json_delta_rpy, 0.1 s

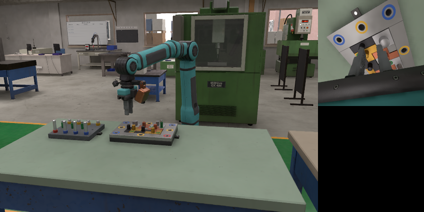R 645 -153 967, 0 1 -100, -100 7 1, 24. Camera 1772 459 1331, -90 -36 -26, -37 93 -1

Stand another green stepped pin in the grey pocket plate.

{"arm": {"position": {"x": 6.3, "y": -23.2, "z": -1.2}, "rotation": {"roll": 0.0, "pitch": -0.4, "yaw": 1.7}}}
